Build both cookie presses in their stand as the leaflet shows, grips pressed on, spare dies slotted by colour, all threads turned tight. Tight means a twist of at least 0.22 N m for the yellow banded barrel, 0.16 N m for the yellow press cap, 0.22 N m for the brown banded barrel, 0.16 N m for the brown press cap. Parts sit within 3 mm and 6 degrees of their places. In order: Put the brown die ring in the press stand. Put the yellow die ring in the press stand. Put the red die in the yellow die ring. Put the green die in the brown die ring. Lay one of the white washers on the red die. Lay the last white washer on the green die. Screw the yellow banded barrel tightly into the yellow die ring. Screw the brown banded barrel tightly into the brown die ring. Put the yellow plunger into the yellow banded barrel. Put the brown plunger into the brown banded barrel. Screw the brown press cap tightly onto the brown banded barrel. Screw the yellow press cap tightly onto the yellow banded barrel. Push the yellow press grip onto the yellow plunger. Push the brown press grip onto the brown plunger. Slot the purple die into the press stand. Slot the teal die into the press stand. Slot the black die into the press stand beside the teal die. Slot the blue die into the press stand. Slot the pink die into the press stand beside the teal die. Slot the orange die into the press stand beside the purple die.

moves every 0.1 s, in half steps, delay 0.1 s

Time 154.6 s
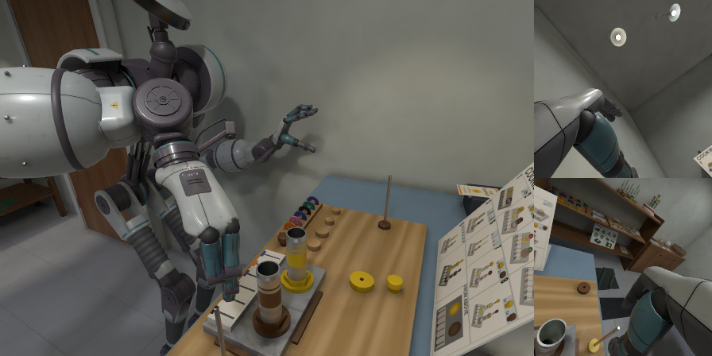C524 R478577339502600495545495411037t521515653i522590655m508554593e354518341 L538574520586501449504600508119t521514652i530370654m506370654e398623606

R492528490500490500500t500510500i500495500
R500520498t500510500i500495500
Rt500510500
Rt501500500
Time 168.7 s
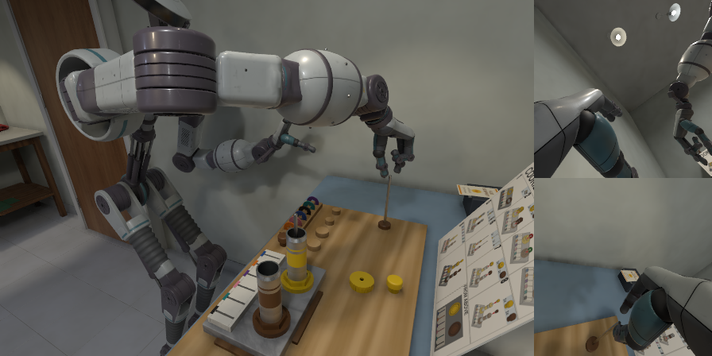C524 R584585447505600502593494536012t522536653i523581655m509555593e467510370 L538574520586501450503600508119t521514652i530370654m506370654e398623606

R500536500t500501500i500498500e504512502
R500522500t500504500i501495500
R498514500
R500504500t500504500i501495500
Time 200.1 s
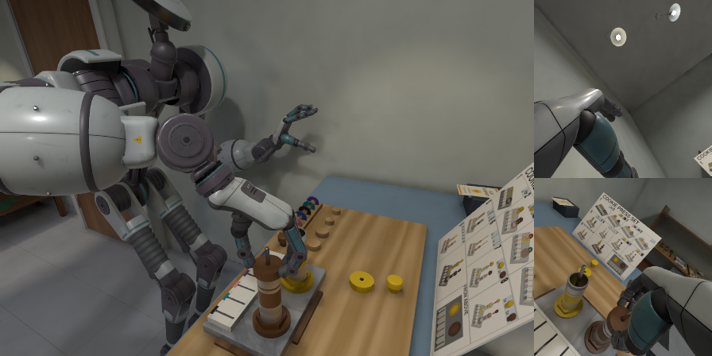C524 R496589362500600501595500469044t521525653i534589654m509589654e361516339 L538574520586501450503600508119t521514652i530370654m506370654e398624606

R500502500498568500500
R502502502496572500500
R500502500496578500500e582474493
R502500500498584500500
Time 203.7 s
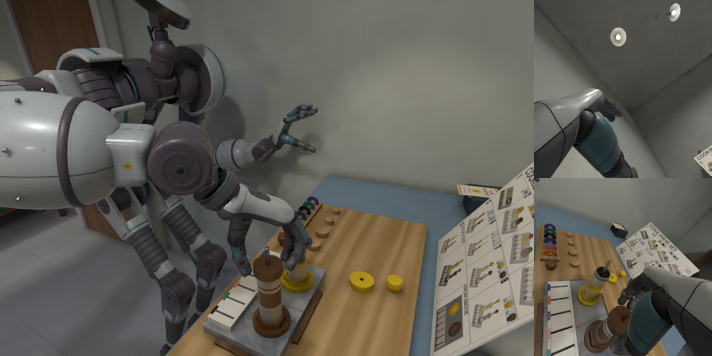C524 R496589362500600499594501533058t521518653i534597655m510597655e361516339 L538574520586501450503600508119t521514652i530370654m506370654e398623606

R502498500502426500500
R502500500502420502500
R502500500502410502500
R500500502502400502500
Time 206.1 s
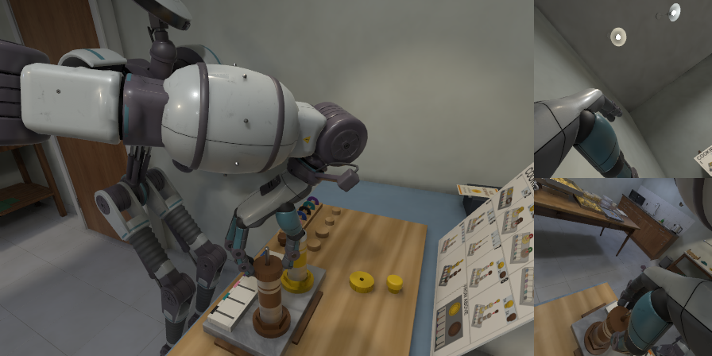C524 R495589362500600500400500496048t521523654i533590655m509591655e420509343 L538574520586501450503600508119t521514652i530370654m506370654e398623606

Rt500502500i500498500m500499500
R500500500500502500500t501510499i500497499m499499499
R500502500500516500500t501515497i500494498m499496498
R500502500500534500500t501517497i499492498m499493498e498504498
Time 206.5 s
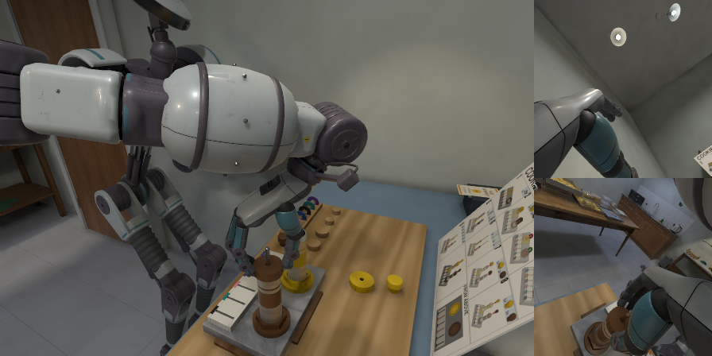C524 R495589362500600500400500498046t521523653i534589655m509590655e420509343 L538574520586501450503600508119t521514652i530370654m506370654e398623606

R500502500500566500500i499491498e488504494
R500502500500594500500m500493498
R498502500500608500500e455514484
R498502498500612498500
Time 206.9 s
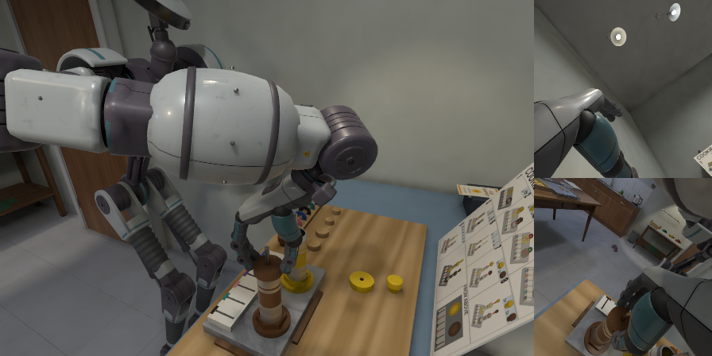C524 R496589362500600499412500547044t521525653i534589654m509589654e418510342 L538574520586501450503600508119t521514652i530370654m506370654e398623606

R498502500500610498500e425510481
R498502500502608498500
R498502500502604498500e405508484
R498502498502602498500
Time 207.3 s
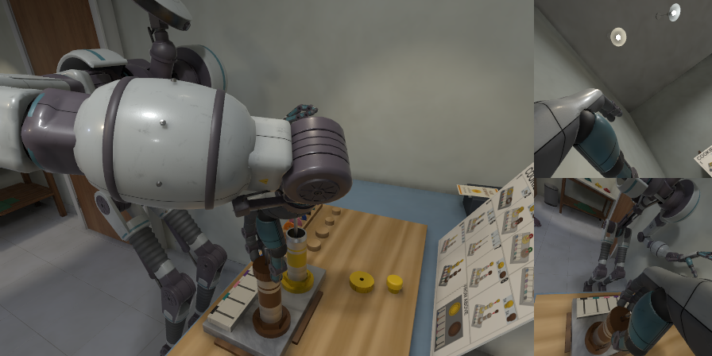C524 R496589362499600499469501595044t520524653i534589654m509589654e405512338 L538574520586501450503600508119t521514652i530370654m506370654e398623606

R498502500500596498500e398508490
R498504500500592496500
R500502500500588496500t503516498i499491499e404502500 Le500500498
R498502500500584496500
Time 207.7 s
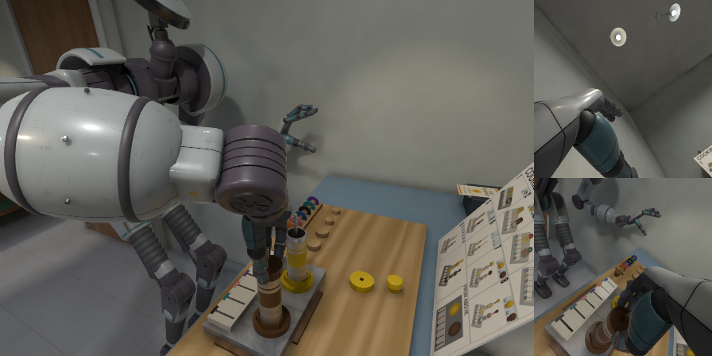C524 R496589362499600500535501594044t520524653i534588654m509588654e385514337 L538574520586501450503600508119t521514652i530370654m506370654e398622606

R498502500500578498500
R498504500500572498500e432500507 Le500502498
R498504500498568498500
R498504500498566498500
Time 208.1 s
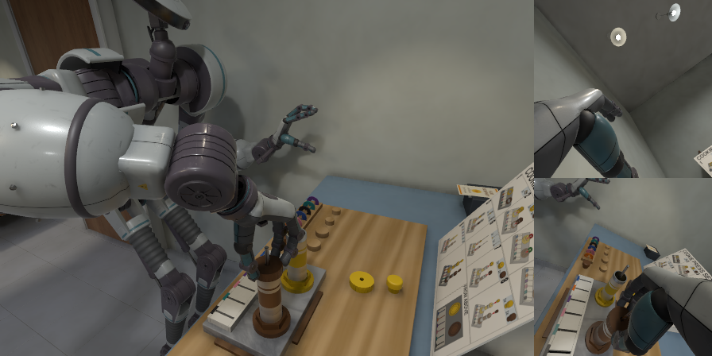C524 R496589362499600500578500562044t521524653i534588655m509588654e370514338 L538574520586501450503600508119t521514652i530370654m506370654e398623606

R498504500498564498500
R498504500498560498500e466516505
R498504502498558500500
R498504500498560500500
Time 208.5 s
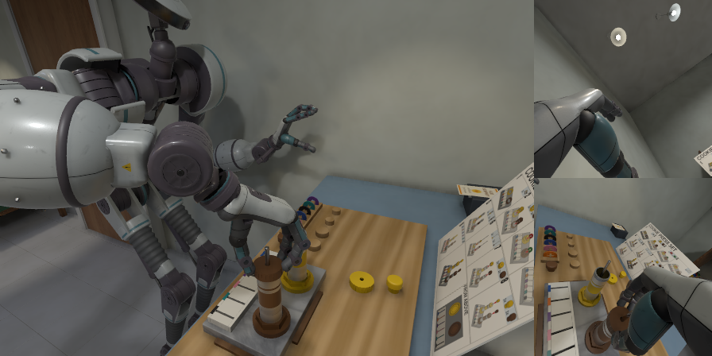C524 R496589362500600500597500523044t521524653i534588655m509588654e362515339 L538574520586501450503600508119t521514652i530370654m506370654e398623606

R500502500498560498500
R500502500498560498500e500498500
R500502502498562500500
R500502502498564500500
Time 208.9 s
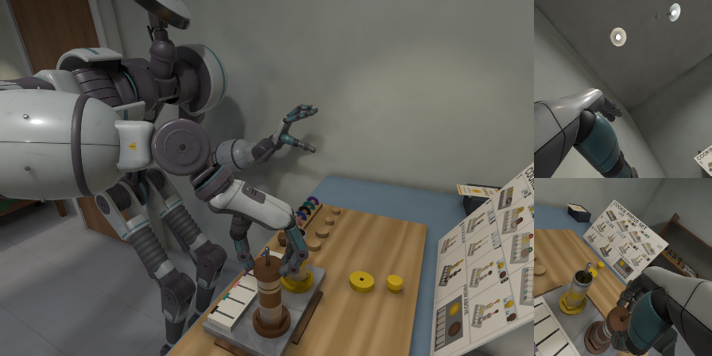C524 R496589362500600501598500480044t521524653i534589655m509588654e360516339 L538574520586501450503600508119t521514652i530370654m506370654e397623606

R500502502498566500500e536488493
R500502500498568500500
R500502500498572502500e568474493
R500502500498578502500
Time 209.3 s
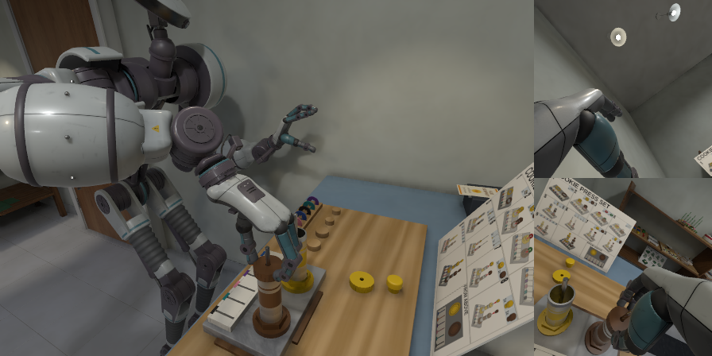C524 R496589362501600501578500438044t521525653i534589655m509588654e366514338 L538574520586501450503600508119t521514652i530370654m506370654e397622606

R502500502496584502500
R502500502496588502500e612472499
R502500500498592502500
R500500502498596504500e624470511
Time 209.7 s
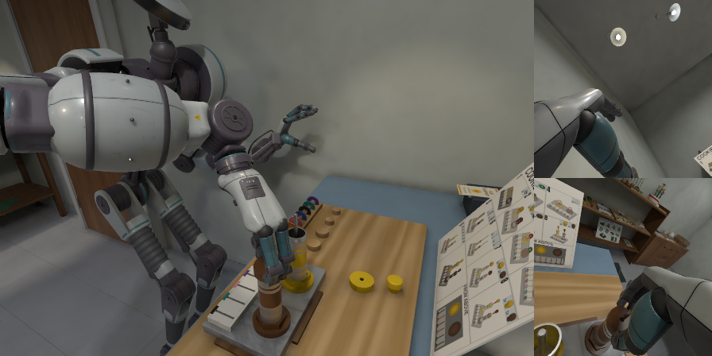C524 R496589362501600501530500405044t521525653i534589655m509588654e384509337 L538574520586501450503600508119t521514652i530370654m506370654e397623606

R500500500498600504500e619474515
R502500500498598504500
R502500502498564502500e570496513
R500500502498526504500t503516497i498490498m500494499
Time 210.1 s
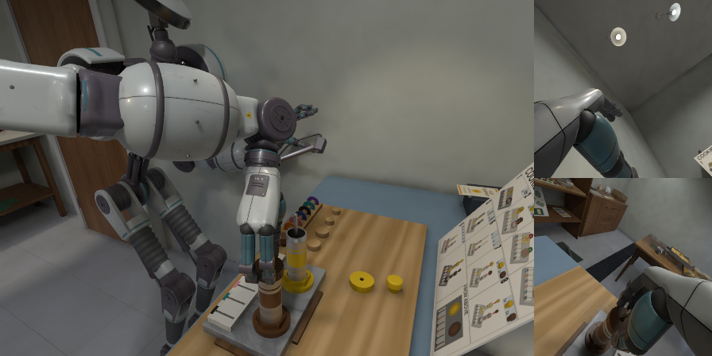C524 R496589362501600501463501407044t521525653i534589655m509589654e405506339 L538574520586501450503600508119t521514652i530370654m506370654e397623605

hold
hold
Rt503515497
Rt501507499i499495499m500497499
R500500500500498500500t499500500i501500500m500501500
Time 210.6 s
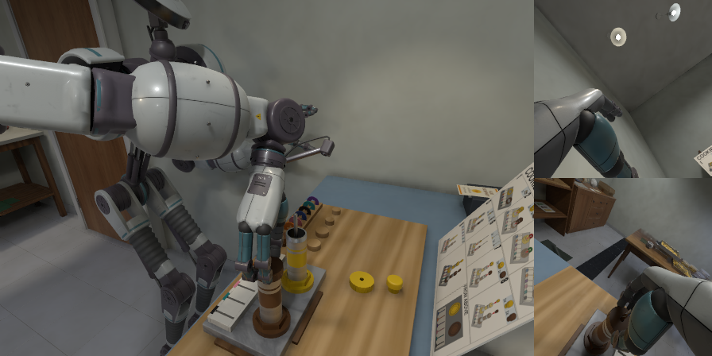C524 R495589362500600500459500409044t521525653i534589655m509588654e409505340 L538574520586501450503600508119t521514652i530370654m506370654e397622606

Rt500499500i500501500
Ri500501500m500501500
Rt500499500i499501500m500501500
R500500500500492500500t500499500i500502500m500502500
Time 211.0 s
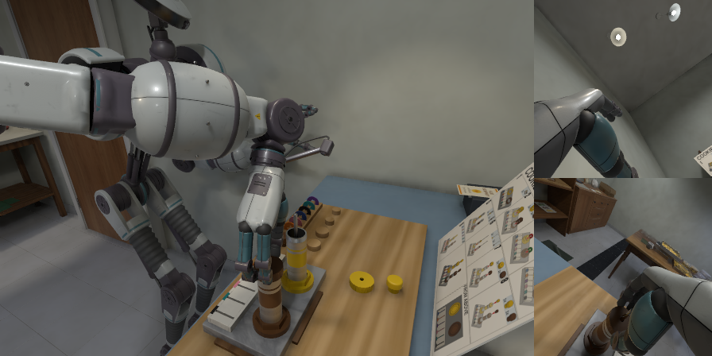C524 R495589362500600500460500408047t521523654i534590655m509590655e409505340 L538574520586501450503600508119t521514652i530370654m506370654e397622606

R500500500502456500500t500495500i500506500m500506500
R500500498502416500500t500494500i500508500m500508500e416500487
R498500498500392498500t500497500i500505500
R496500500500388498500m500502500e370518489
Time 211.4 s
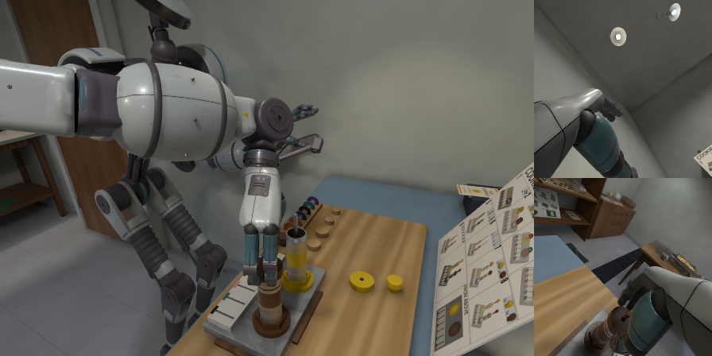C524 R496590362499600500488500401057t521519654i534596655m509596655e402505339 L538574520586501450503600508119t521514652i530370654m506370654e398623606

R498500502502390498500
R500500502502392500500i500499500e372526501
R500500500502398498500
R500500500502406496500
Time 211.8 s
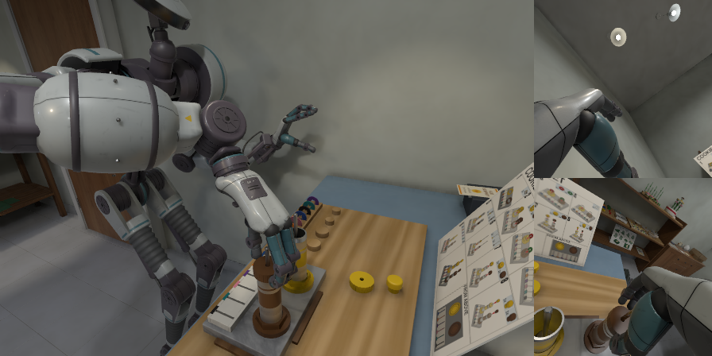C524 R496590362498600500561501421059t521518654i534598655m509598655e377509337 L538574520586501449503600508119t521514652i530370654m506370654e398623606

R498502498502416496500
R498500498502424498500e446516508
R500500498502428500500
R502500500502432500500
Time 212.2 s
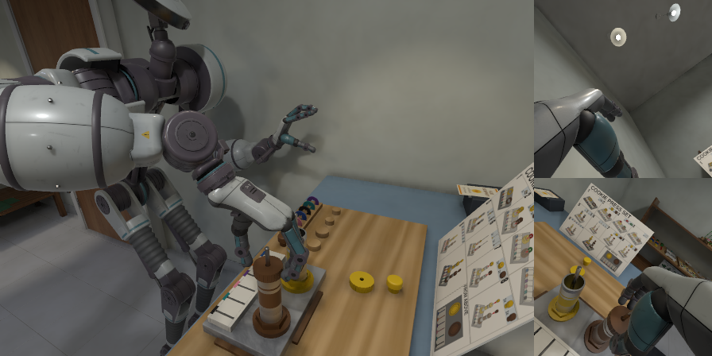C524 R495590362499600499595501470059t521518654i534597655m509598655e362514339 L538574520586501450504600508119t521514652i530370654m506370654e398622606

R500504500504434500500
R500500500504436498500
R500500500504436498500
R502500500502432500500e524522493 Le500502500
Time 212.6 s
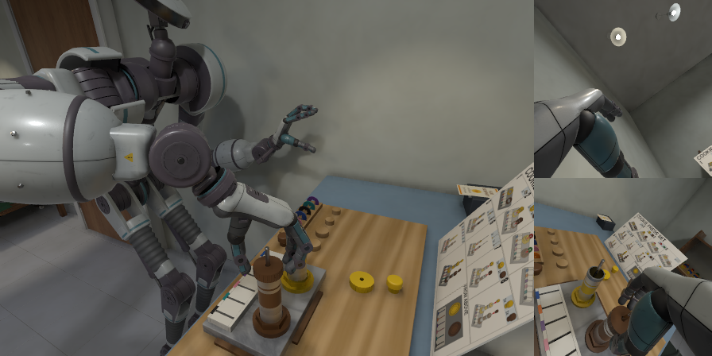C524 R495590362499600499599501516059t521518654i534597655m509598655e361515339 L538574520586501450503600508119t521514652i530370654m506370654e397622606

R502500500502428500500
R502502502502426500500
R502498502502420500500
R500500502502410502500e586498490
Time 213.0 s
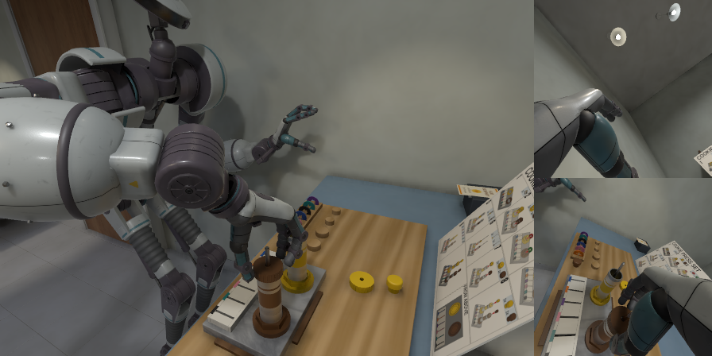C524 R496590362501600499579500561059t521518654i534597655m509598655e367518338 L538574520586501450503600508119t521514652i530370654m506370654e397622606

R500500500502400502500
R502500500502392504500e612492497
R504496502500388504500
R502500502500386504500e624492507
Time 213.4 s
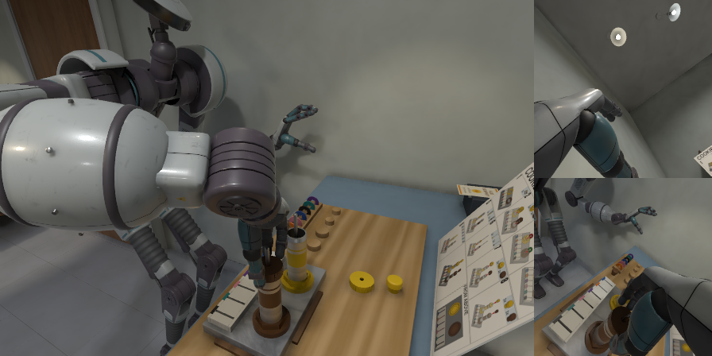C524 R495590362501600500523500597059t521518654i534597655m509598655e384518336 L538573520586501450504600508119t521514652i530370654m506370654e398623606

R500504502500388504500e614488513
R500498500500388504500e605478516 Le502502502
R502496500498388502500e591478518
R500504500498386504500e579486517 Le502506502
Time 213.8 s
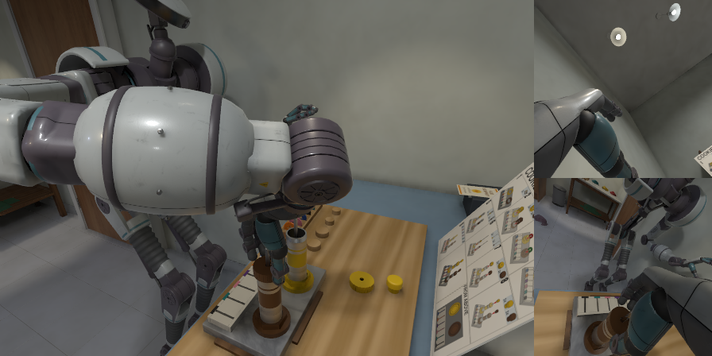C524 R496589362502600501447500585059t521518654i534597655m509598655e406516338 L538573520586501450504600508119t521514652i530370654m506370654e397622606

R502496500498386504500e563474519
R502494500498388502500e551454518
R498502500498404504500e533460515
R498498502498444502500
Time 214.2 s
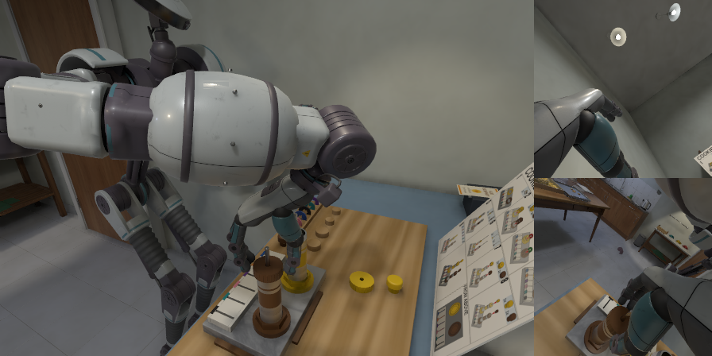C524 R496590362501600501402501521059t521518654i534597655m509598655e419511342 L538574520586501450503600508119t521514652i530370654m506370654e397623606

hold
R500498498
R502500498498500502500
hold
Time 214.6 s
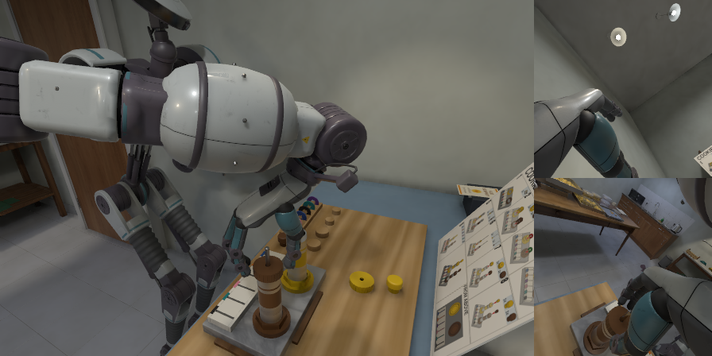C524 R495589362500600501400500497059t521518654i534597655m509598655e420508343 L538574520586501450503600508119t521514652i530370654m506370654e398623606

hold
R498500500500502500500t500503500i500496500m500497500
Rt500505500i500494500m500495500
Rt500505500i500494500m500495500
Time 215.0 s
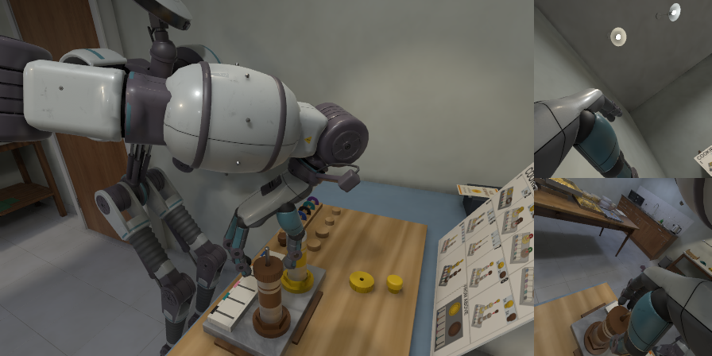C524 R495589362500600500400500497058t521519654i534596655m509597655e421508343 L538574520586501450503600508119t521514652i530370654m506370654e398623606

Rt500505500i500493500m500495500
Rt500499500i500493500m500495500
Ri500498500m500495500
Rm500495500
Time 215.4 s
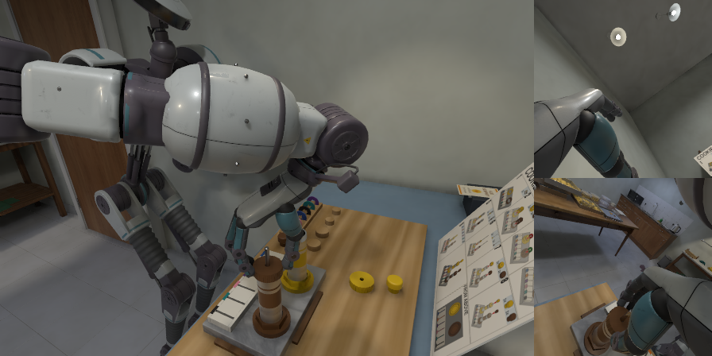C524 R495589362500600500400500498048t521522654i534589655m509590655e421508343 L538574520586501450503600508119t521514652i530370654m506370654e398623606

R500502500500504500500m500495500
R502502500500516500500t500505499i499495499m500499499
R502504500500534498500t501512498i499492498m500497498
R500504500500564498500t502517497i499490498m500495498e486510493
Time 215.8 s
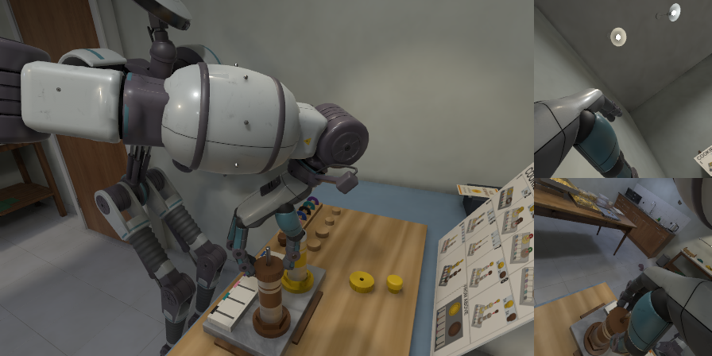C524 R495589362500600500400500502047t521520654i534588655m509587655e421508343 L538574520586501450503600508119t521514652i530370654m506370654e398623606

R500504500500592500500t502517497m500493498
R500504500500606500500t502516498e457514486
R500504498500608498500i499490498
R500502500500606498500e429508481
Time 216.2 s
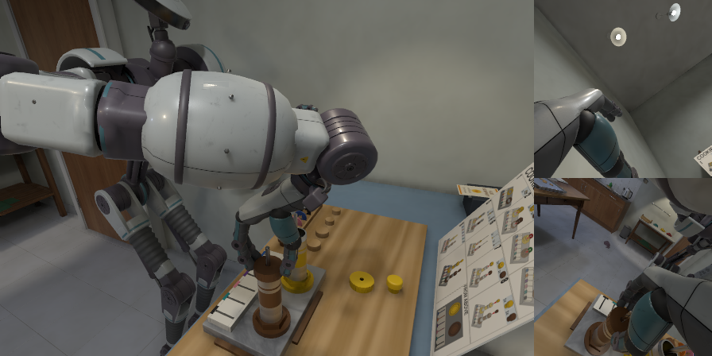C524 R495590362499600499417500556044t521523653i534587655m509587654e416511341 L538574520586501450503600508119t521514652i530370654m506370654e398623606

R500504498502606498500
R500504498502602498500e409508484
R500504498502598496500
R500504498500594496500e400508490
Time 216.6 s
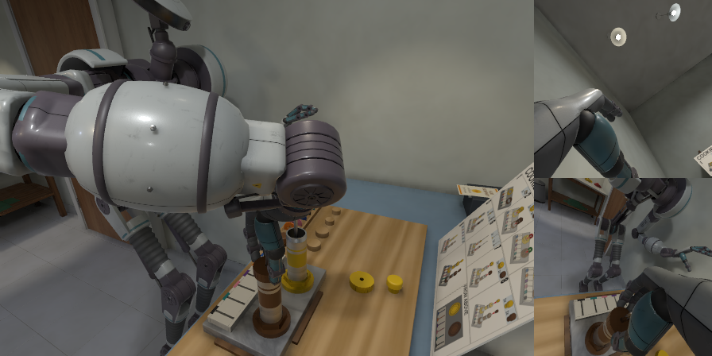C524 R496590362499600499476500597044t520523653i534587655m509587654e401513338 L538574520586501450503600508119t521514652i530370654m506370654e398623606

R498504498500592498500
R498504498500586498500e408502500 Le500500498
R498504498500582498500
R498504500500576496500
